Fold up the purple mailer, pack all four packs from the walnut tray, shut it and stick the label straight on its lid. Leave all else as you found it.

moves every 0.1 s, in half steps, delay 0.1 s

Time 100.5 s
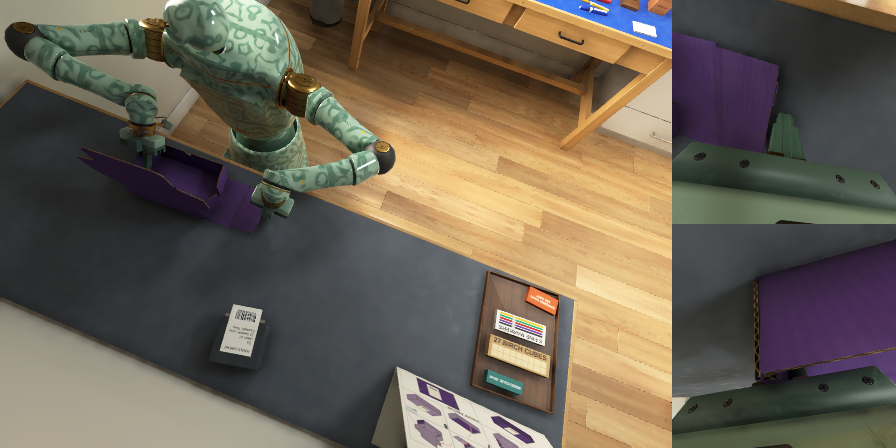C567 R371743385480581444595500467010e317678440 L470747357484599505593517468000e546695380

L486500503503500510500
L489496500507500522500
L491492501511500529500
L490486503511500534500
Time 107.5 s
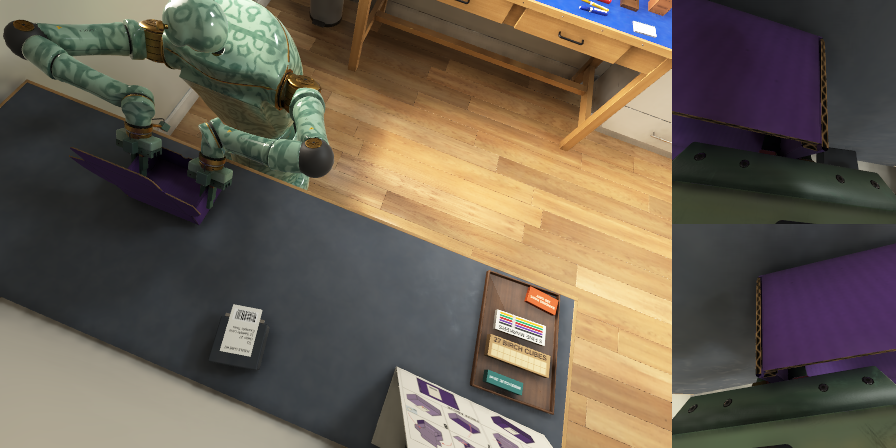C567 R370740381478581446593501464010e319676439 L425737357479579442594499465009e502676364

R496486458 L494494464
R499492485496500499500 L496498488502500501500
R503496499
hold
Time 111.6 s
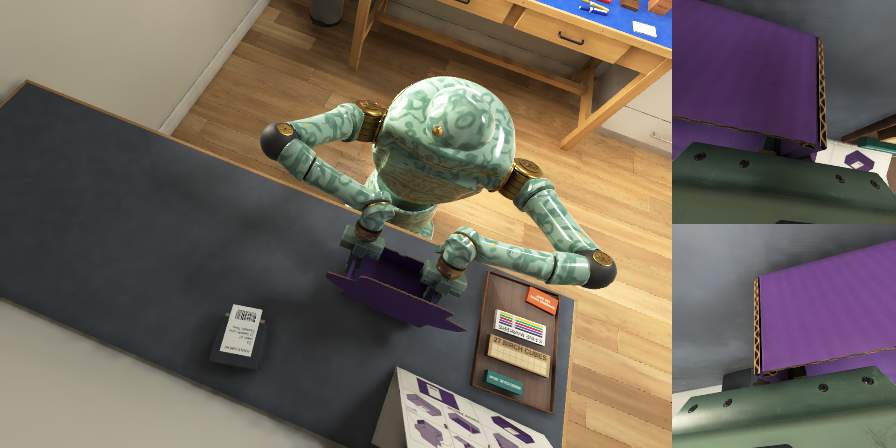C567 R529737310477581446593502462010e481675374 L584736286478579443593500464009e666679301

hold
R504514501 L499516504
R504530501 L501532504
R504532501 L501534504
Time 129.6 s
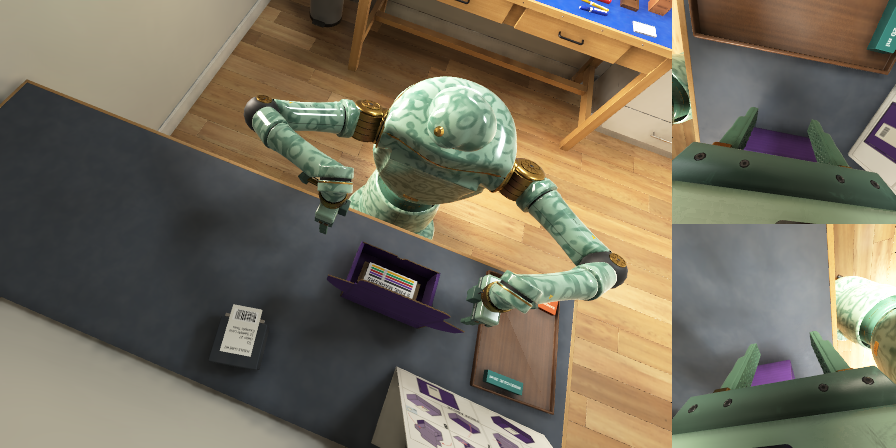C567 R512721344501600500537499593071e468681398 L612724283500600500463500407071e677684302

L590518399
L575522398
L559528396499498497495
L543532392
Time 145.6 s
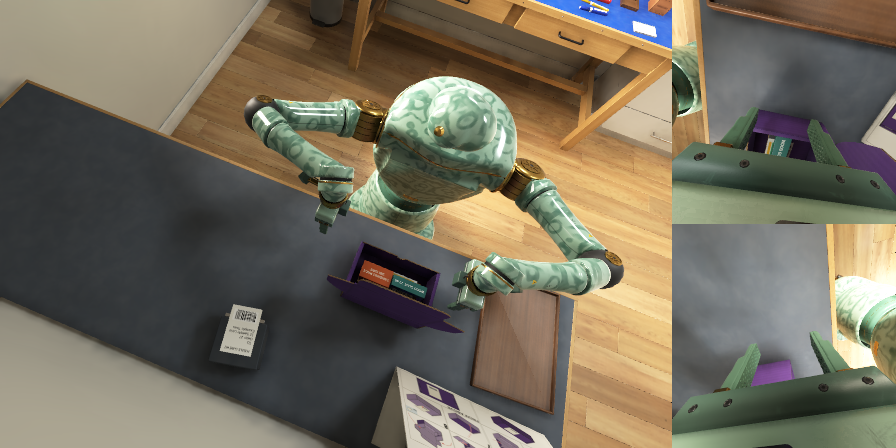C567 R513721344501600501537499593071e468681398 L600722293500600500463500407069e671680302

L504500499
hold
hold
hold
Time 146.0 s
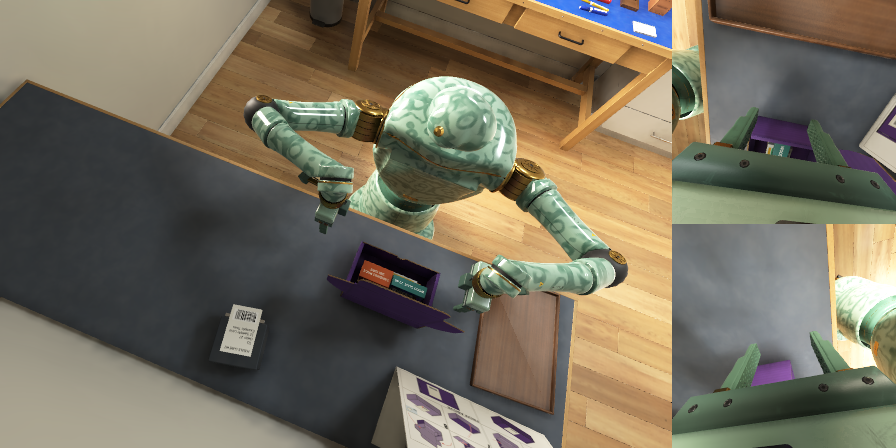C567 R513721344501600501537499593071e468681398 L604722292501600500463501407069e674680302

hold
L502500501
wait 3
R501494503 L501494503
R501482503e503486503 L501482504497500501500e502484507
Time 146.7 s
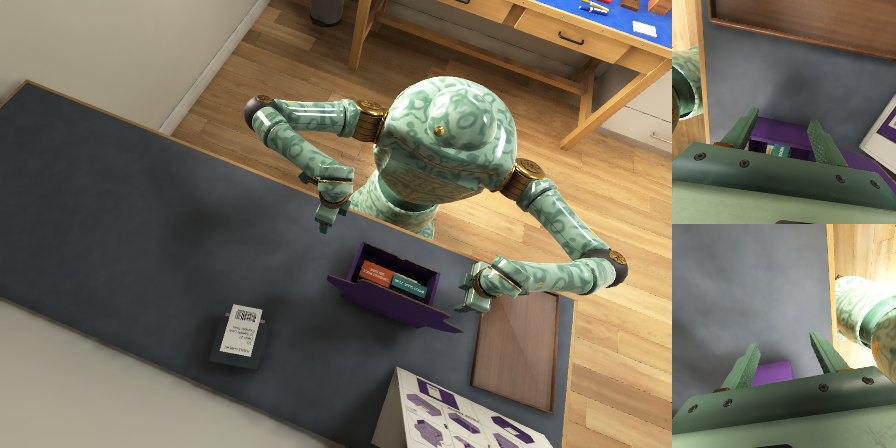C567 R513721344501600501537499593071e468680398 L604722292501600500463501407069e674680302

R501466503e507468509 L501466504e501462515
R502452505497500501500e510452512 L502450505e501444522
R502444505e512446513 L502444505e498440523
R501440503e513442511 L501440503e496438522
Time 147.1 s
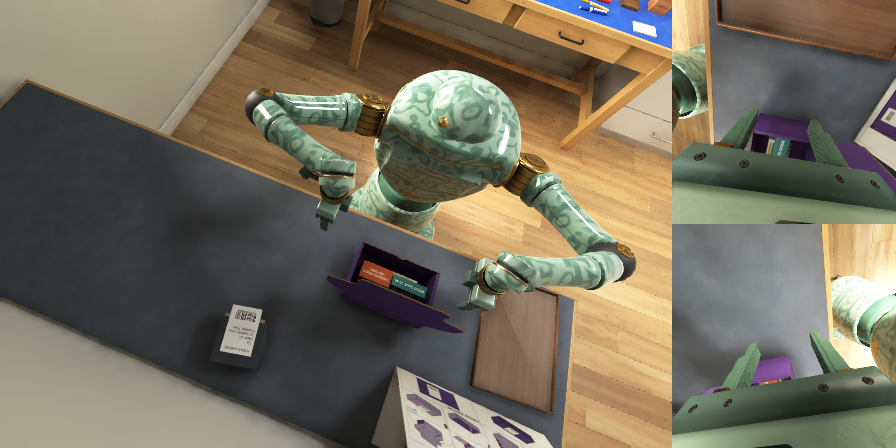C567 R513714344501600500537500593071e469674399 L604716293500600499463499407069e674673305

R500446500e513446511 L499446502e496442518
R500454500e512452509 L500452500e498450516
R500458500e510458508 L500460500e497458514
R502462501e508462507 L500464500e498462512
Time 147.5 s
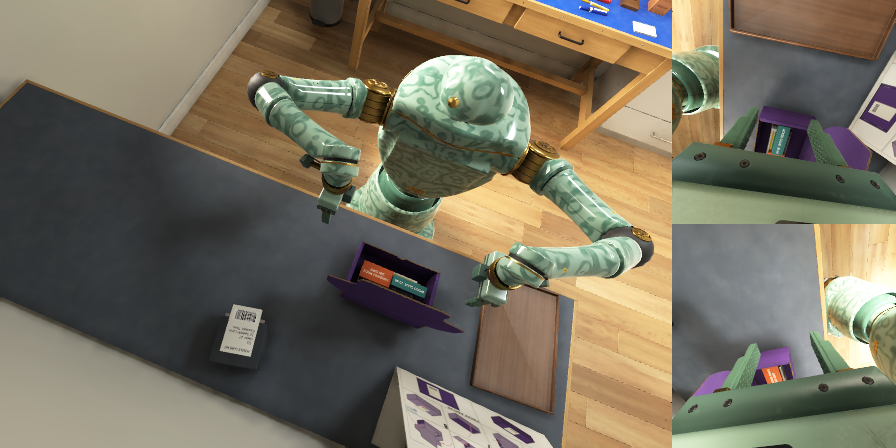C567 R513704345501600500537500593071e472663401 L604705293501600499463500407069e674661309

R502460501e510458508 L500462500e498458512
R500460500e511456506 L500458500e497456514
R501460498500500500500e511456506 L500460500e495458513
R501470498e509464505 L500470500e495464509
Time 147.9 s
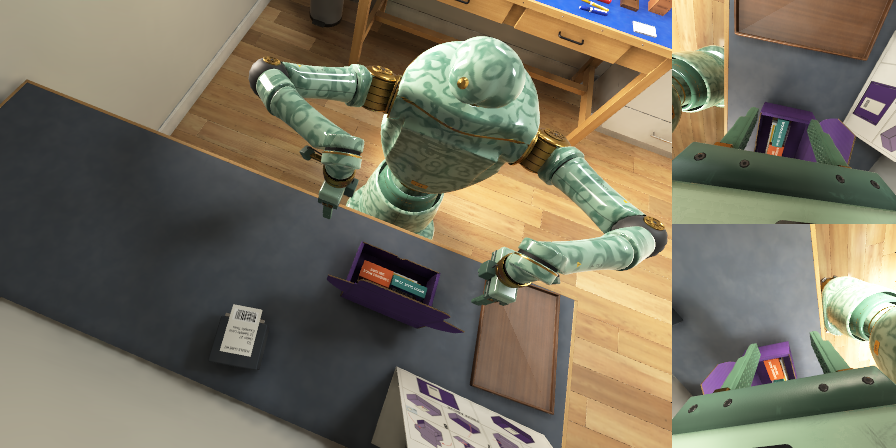C567 R513696344501600500537500593071e474654403 L604697293500600499463500407069e673652312

R499482497e505474504 L499484497e495476507
R498494499500500500500 L499494497500500500500
R500500500
hold
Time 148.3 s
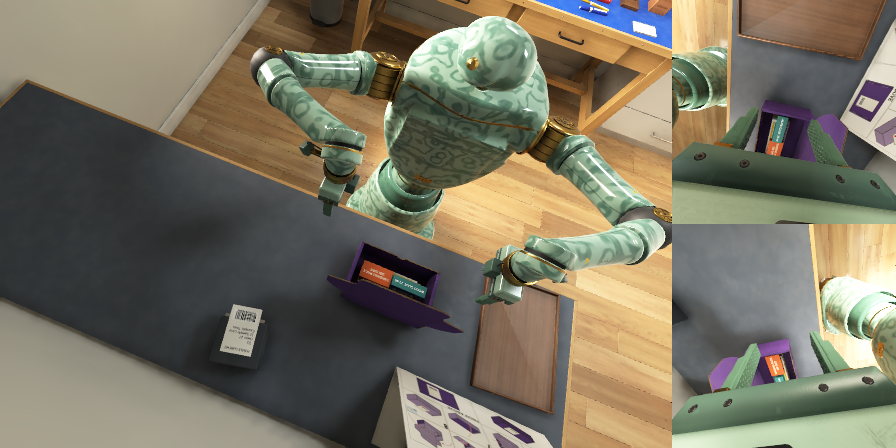C567 R513690344501600500537499593071e475648404 L604692292501600500463500407069e672647314

R500496500500500500500 L500496500500500500500
hold
R509502480497500497494 L494502498499502508490
R527514431489500490500 L479518486500502523500
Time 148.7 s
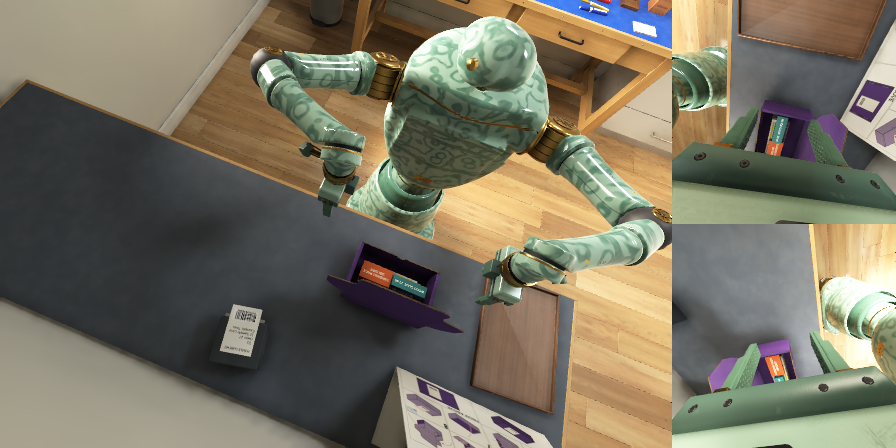C567 R512691344501600501537499593071e475649403 L604692292501600500463500407069e672647314

R535520391486500484495 L472518466506500532488
R529516379488500481500 L469498440510498525500
R509500382492500480497 L468476423514498514500
R480480386497500478500 L466468418516498508500
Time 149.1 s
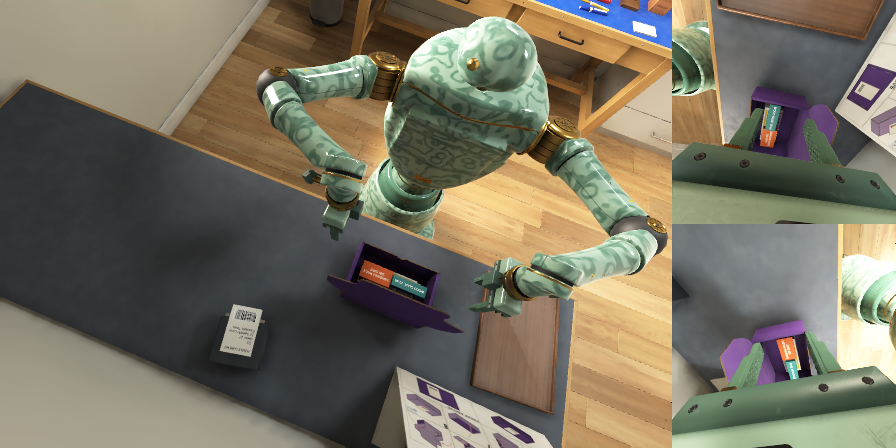C567 R518694325510599494537502593060e480653391 L599694285484599504464498407057e673654312

R469474391503502480494 L466476424514498507493
R479486401504502482500 L460494439510500508500
R493500425502500488500 L466506460505500504500
R497502463499500496500 L481506482
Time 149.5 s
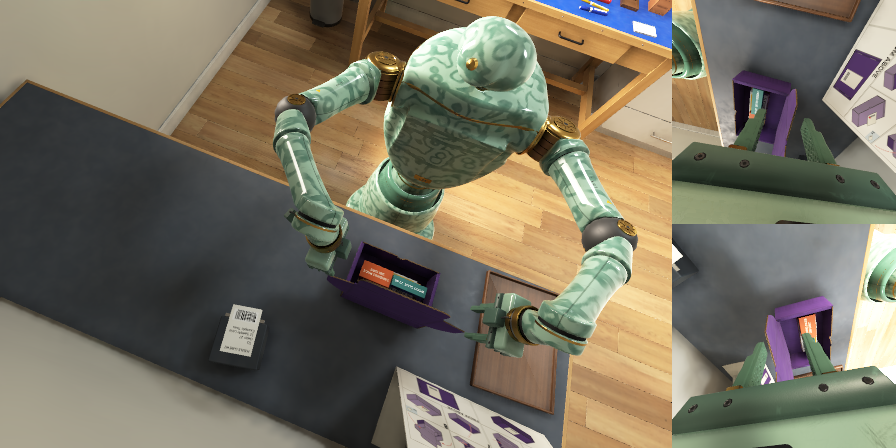C567 R513691303524597496538495592051e492655375 L591690270479597514464506407050e654654310

R499498491
hold
hold
hold
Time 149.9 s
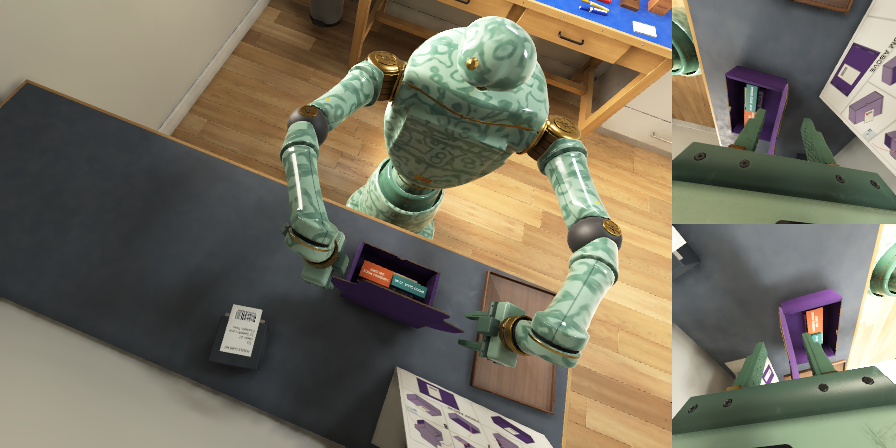C567 R513691298526596496538494592051e497656370 L589691267478596515464506407050e649655311

R500524500500502500492 L492524505500500500492
R504550501500502500484 L488548510500500500484
R508564501 L486562510
R513556498500500500466 L488556509500500500466
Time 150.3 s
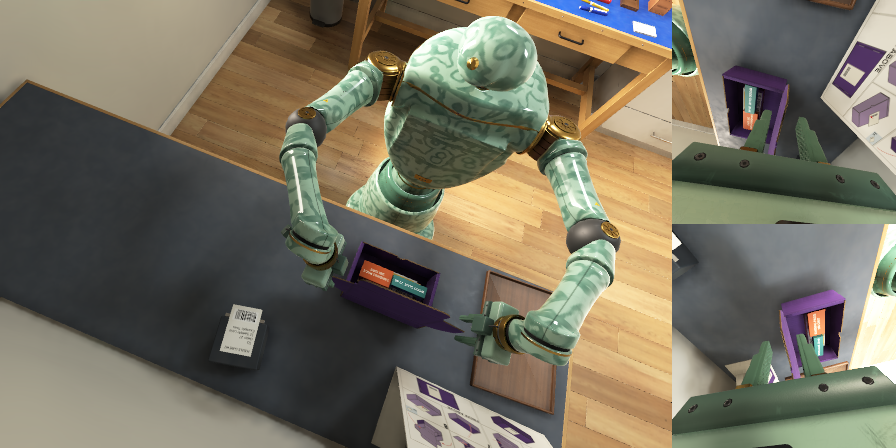C567 R513697298526596496538494592035e496659371 L588697268478596515464506407034e650658310

R511534500 L494534506
hold
hold
R503508499500504500500 L498510499500496500500
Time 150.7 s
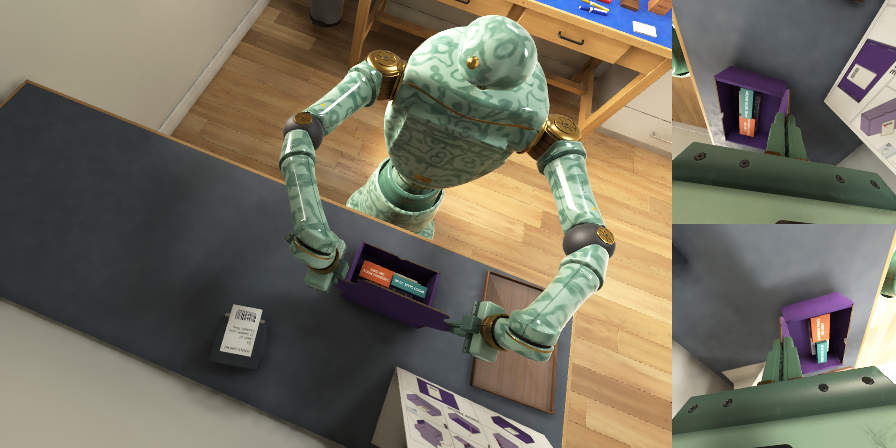C567 R514704298526597495539494592002e495663371 L586703270478596514464506407002e651662309

R504508501497524501500 L499508504497476501500
R507508505495546502500 L500508506496454501500
R509508503492556504500 L497510508493444502500e552484502
R510508502493560502500e469486531 L495510509492440504500e545480504
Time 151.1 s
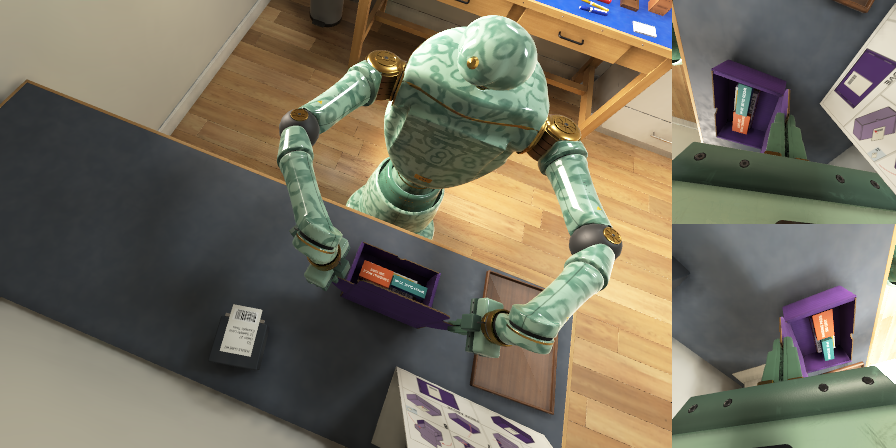C567 R515704299523597490553496585002e491662374 L586703270476597509479504402002e656661309

R513508500494560500500e477480528 L494508511494440504500e537484505
R513506500494560500500 L493508512495440502500
R515504501492560499500 L490506511496440505500
R515502499492560499500 L488506509496440505500
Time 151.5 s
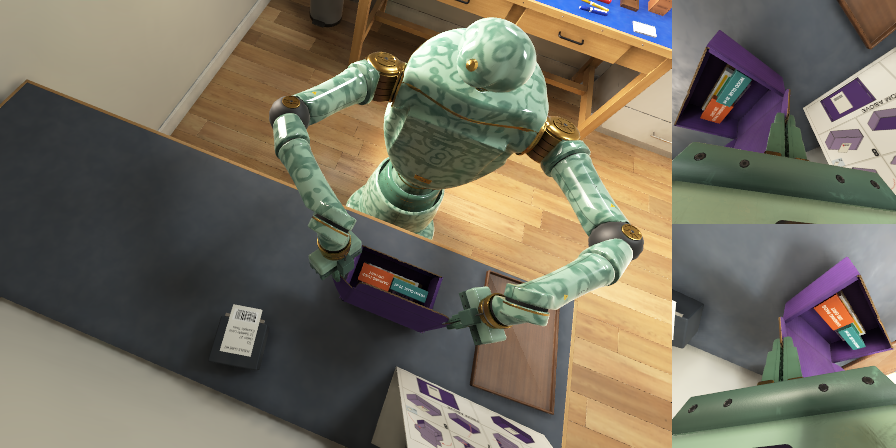C567 R517705299513596476583502556002e486659380 L586704272474596491522497402002e664657310

R516504497492560497500 L487506508495440507500
R515504495491558497500 L487506506494440506500
R515506493491558495500 L484508503495440509500
R514508490491558495500 L483510500495440509500
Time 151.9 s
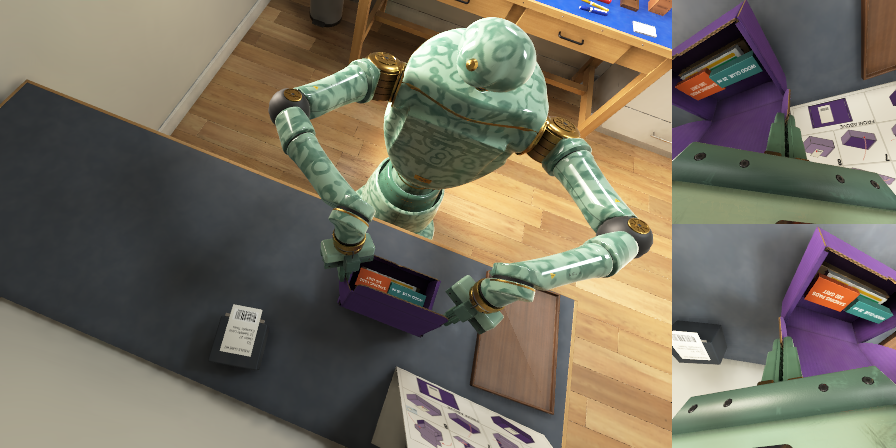C567 R520705299500594467599505516002e487655381 L583704274476594476560495420002e664652311

R514508486492560493500 L482510498497440509500
R514510486488558493500 L482510498493442512500
R513514494481548495500 L486516503486452516500
R512520509472534501500 L496522511476464519500
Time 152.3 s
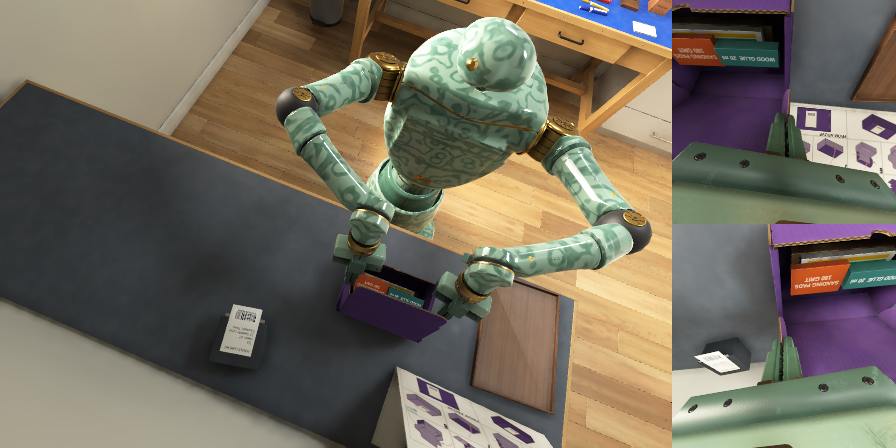C567 R523706296487591461596502474002e491650377 L579705274482591464588498452002e658648312

R511530523461520507500 L507532522465478521500
R511538534455508513500 L515542529455490520500
R510546538452504515500 L519550530452496521500
R507544532455502513522 L515550523457498519500
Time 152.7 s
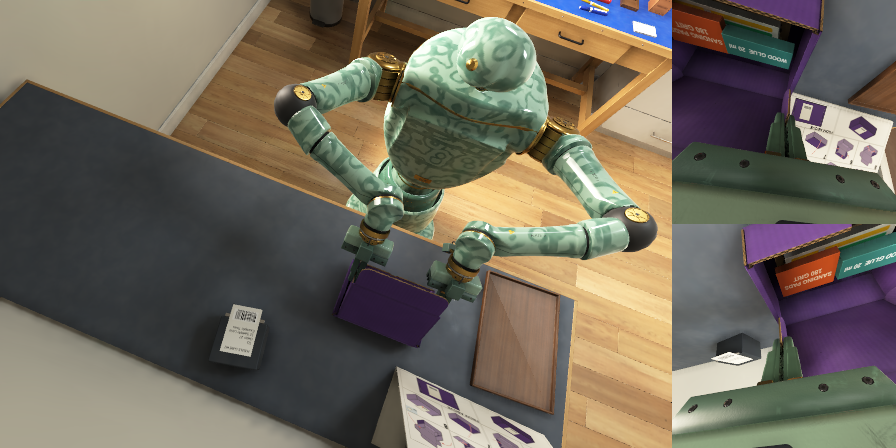C567 R526711300473575439591499459003e489651379 L579710279477574437594501466002e660647313

R501526520471500509500 L510534512474498512500
R499506515490496503513e491506507 L505516504494498506500
R500478536501494503500e487476523
R503458563505490508506
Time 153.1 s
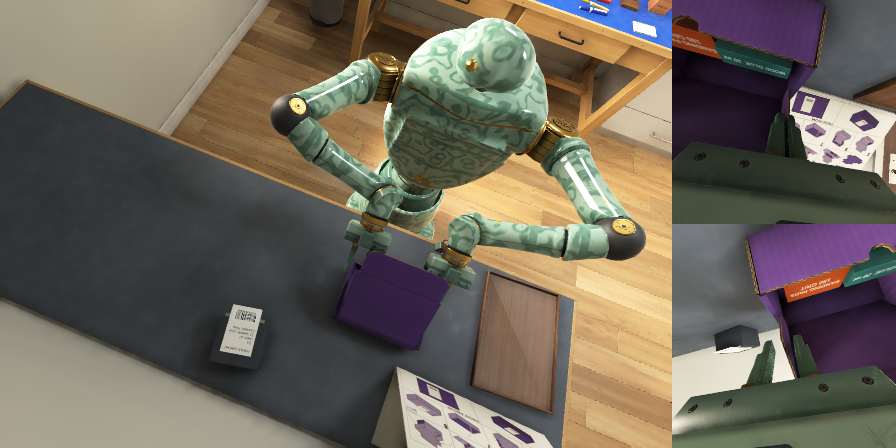C567 R527717304469557424592498461027e487657379 L581716282471556423594502466002e660653311

R489450571509480516500
R472456566515468524506
R454460562519460530500
R452460557519458535503
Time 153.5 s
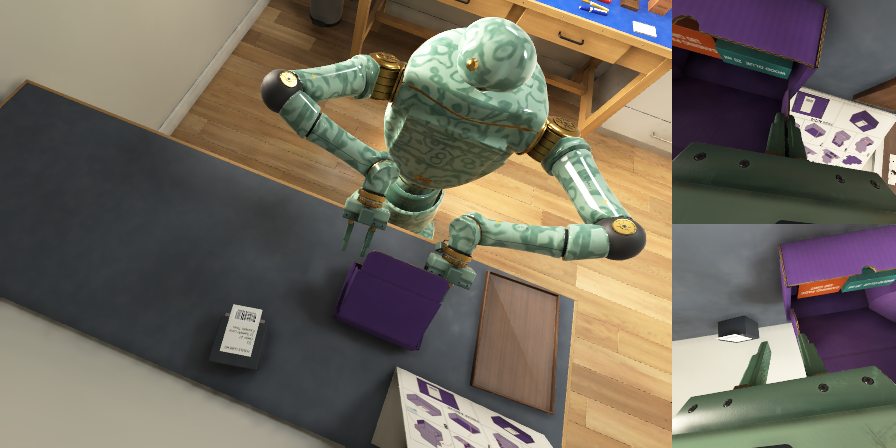C567 R525708317474559424596509474039e480650392 L581716282470556423594503466002e660653311

R474460542518460538500
R499460525517462542503
R519460511517466547500e524446498
R526460503516468550503e537436479
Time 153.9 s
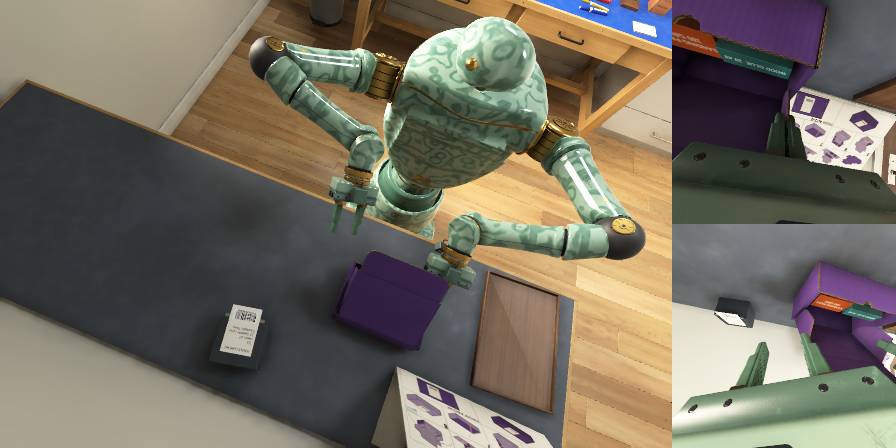C567 R519700327480564426594535505045e475645408 L581716283470556423594503466002e660653311

R530460500514468550500e545436476
R532462499515468548500e544442478
R539464493515470548500e550446469
R550470480513470545500e561450456
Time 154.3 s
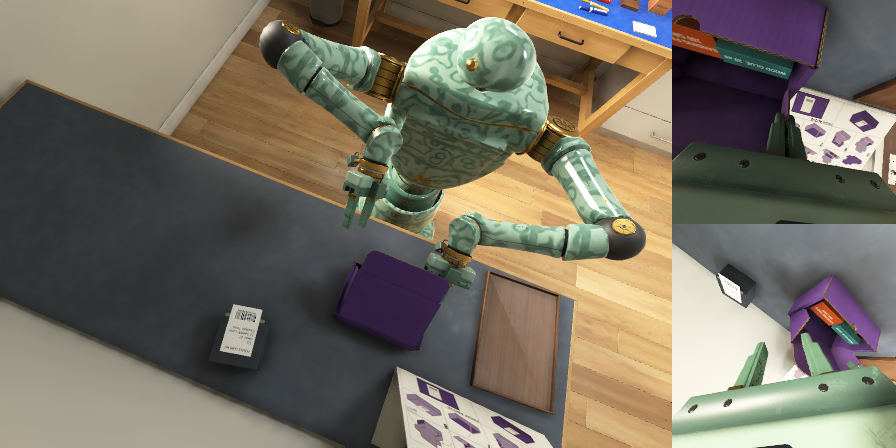C567 R525691327475565428572562531048e483632404 L581716283470556423594503466002e660653311

R573478456511470540500
R596488435508470537503
R608494424509470535500
R602496429507472532500
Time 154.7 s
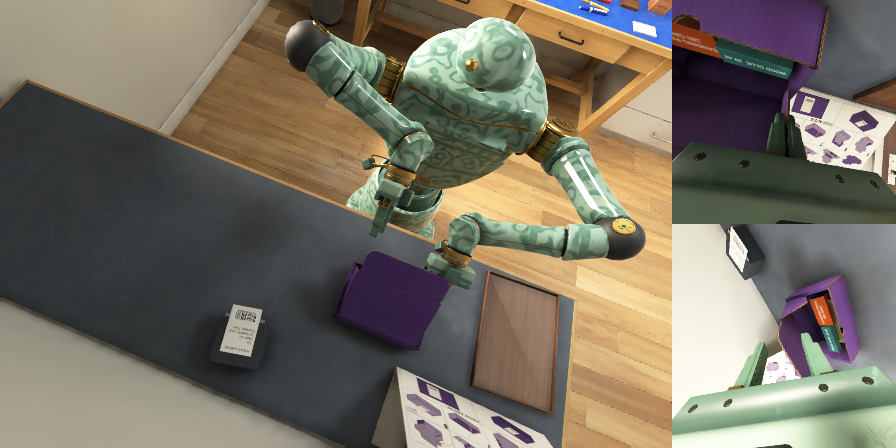C567 R539686318471563428542576550050e499623391 L581716283470556423594503466002e660653311

R565496455504482518500
R526498482
hold
hold
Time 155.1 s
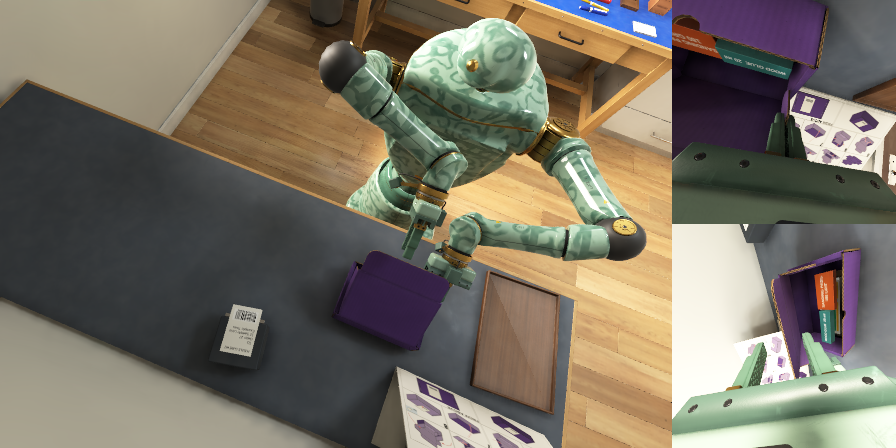C567 R553685308471562427523579558051e512622380 L581716282470556423594503466002e660653311

R500500500500500500500
hold
hold
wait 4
R497514484503500499493
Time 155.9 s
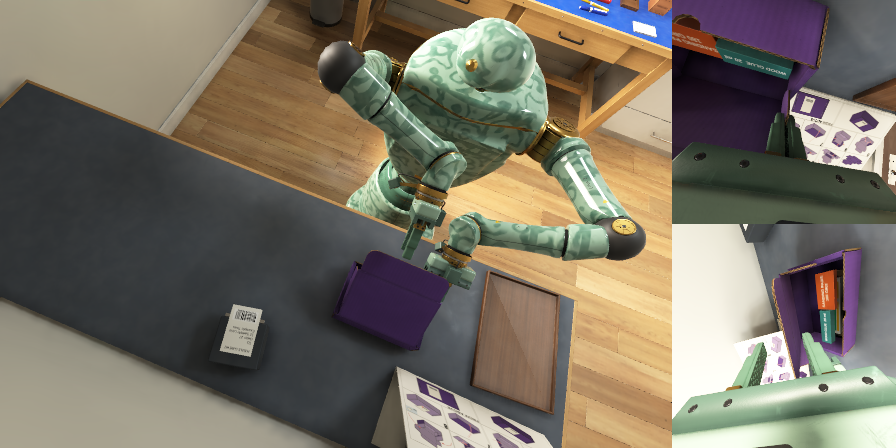C567 R553685308471562427523579557051e512622380 L581716283470556423594503466002e660653311

R493528468507502498479
R491538461512502496500
R491536467513500494470
R494522481513500494500
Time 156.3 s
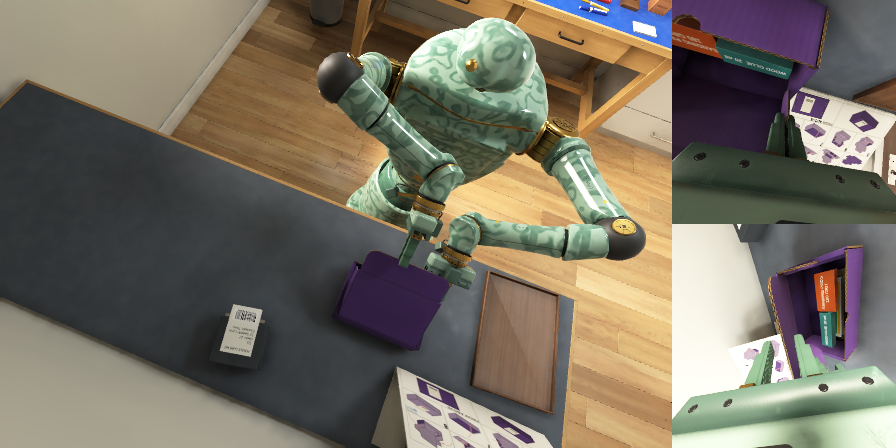C567 R552689304471565429524576560030e512626376 L581716283470556423594503466002e660653311

R498508495510500495500 L503504499503500499522
L505506498500502500500
L512504496497504501524
L523482519496508499500e530482506
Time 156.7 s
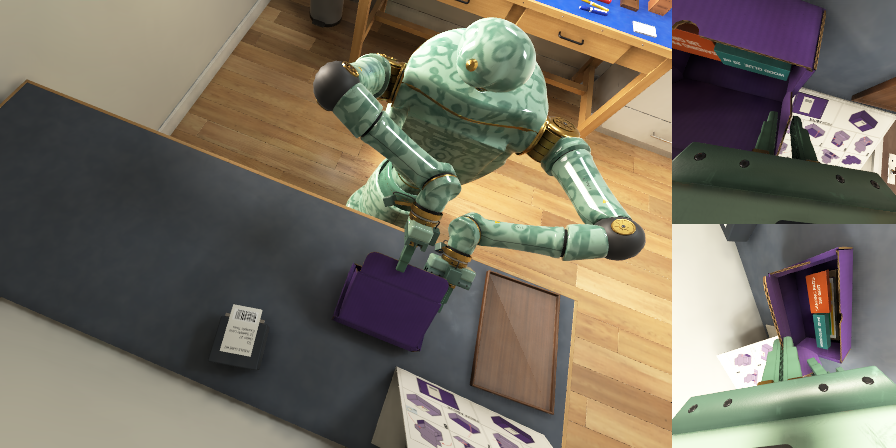C567 R551693301474571435526570566002e510629375 L581717282471556422594502466024e660653311

L539462544498512493506e543460516
L554466534505522485500
L562484505513534477507
L566498483518544475500
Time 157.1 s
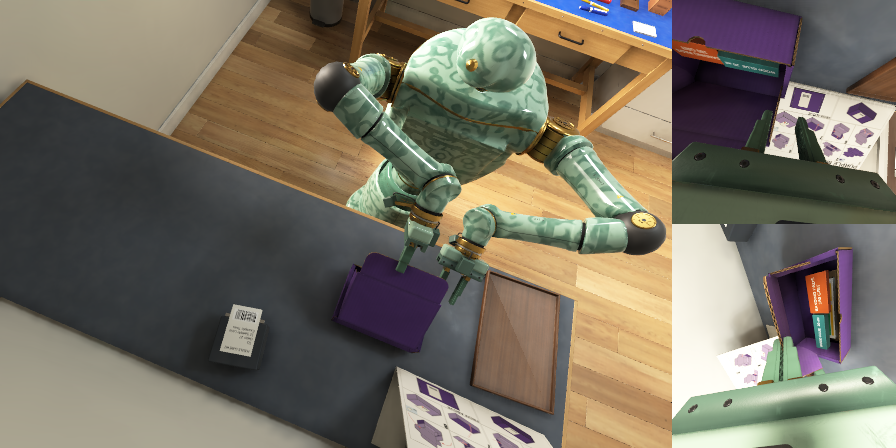C567 R551693301473571435526570566002e511629375 L587712287467556424591499459034e671648313

L561504478518548473511e611508540
L532510476516552474500e567512526
L500514477513556475512e521508507
L485518476511556476500e491504495
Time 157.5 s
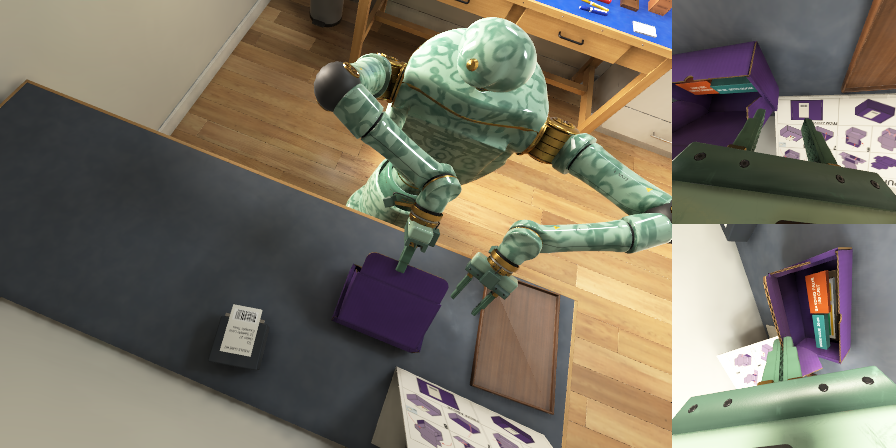C567 R551693301473571435526570566002e510629375 L600712284458571443573490433052e692649320

Re500500500 L485518477511556476511e477500487
L487520478511556476500
L484518479511556476508
L476520483509558480500
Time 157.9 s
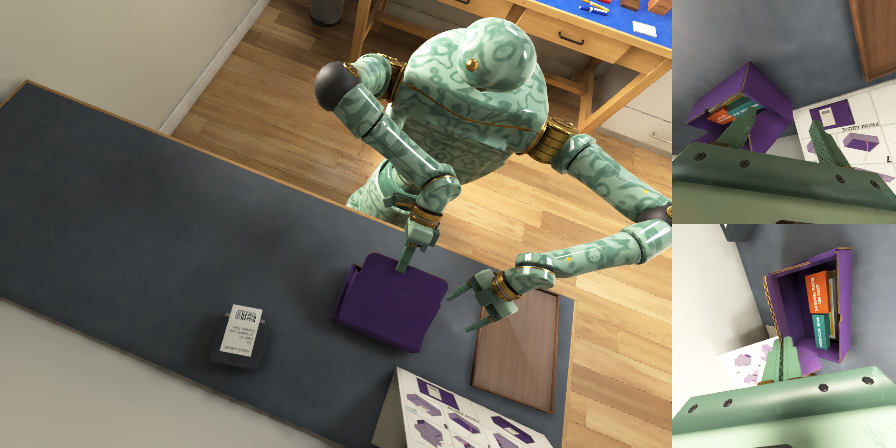C567 R551693301473571435526570566002e511629375 L597717278454584471535487407075e688650318

L468522488509560486504
L458524491512560491500
L451526493513558494503
L453528496510552497500
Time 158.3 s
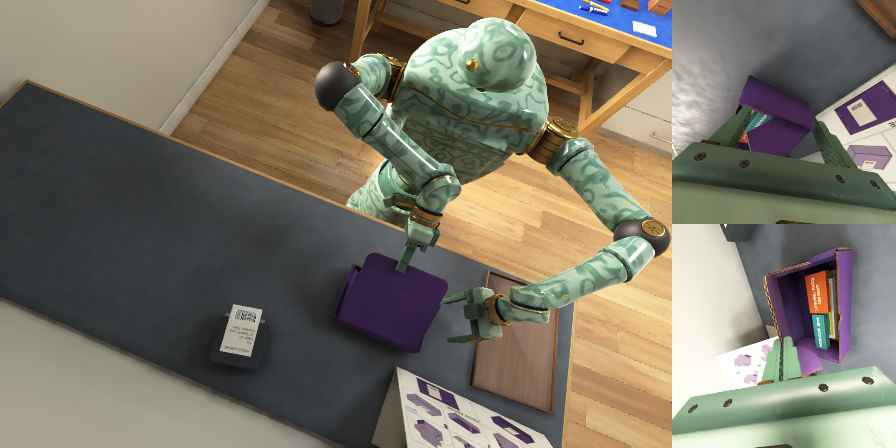C567 R551693301473571435527570566002e511629375 L591721275457590497492494401087e676657312

L460532498507544498500
L477540500504526499500
R500502500496500499500 L487544500
R499506502480500508500 L498530499
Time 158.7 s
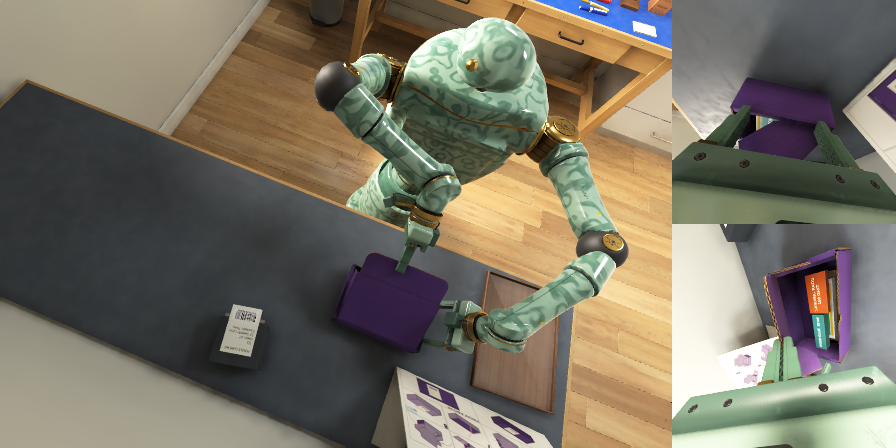C567 R551693301473571435527570566002e511629375 L583727275461591516463500407090e662667308

R499512504460500515500
R499516504451502518500
R497518501448502520500
R495518496448502520500
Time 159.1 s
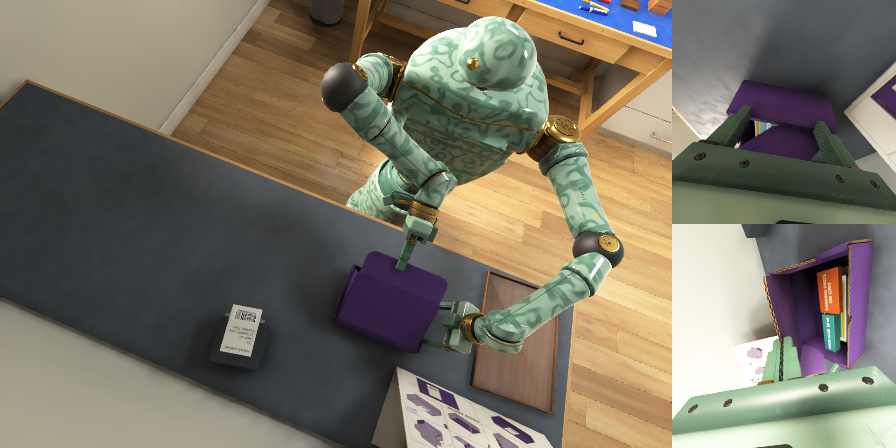C567 R552695302468551421519586548002e515629373 L583730275459590516462499408088e662668308

R492518493446502519500e558544451
R491518490446504519500e541572445
R490516488446504519500e512604445 L502522501e496502501
R491514484447504517500e482630455 Le494498500
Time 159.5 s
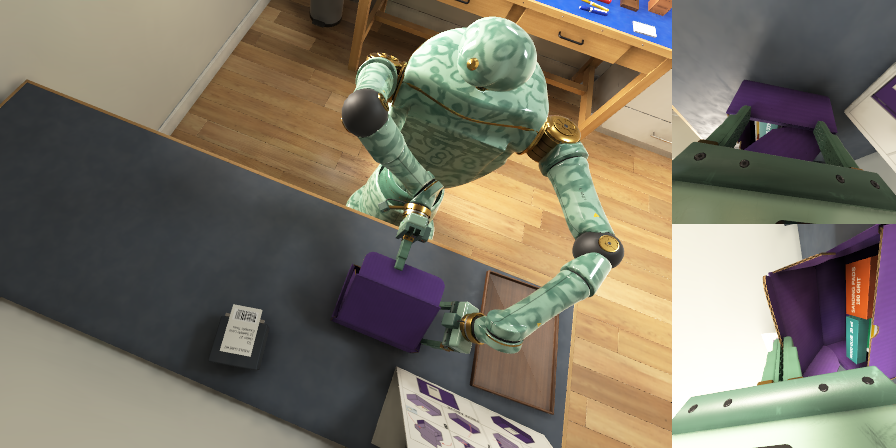C567 R552697302463512408504599511002e525637363 L582730275459590516462499408089e662668308

R489516483447502517500e471640468
R489514483448502515500e465646485
R489514483452502515510e459638502
R490516486474500508507e476584506
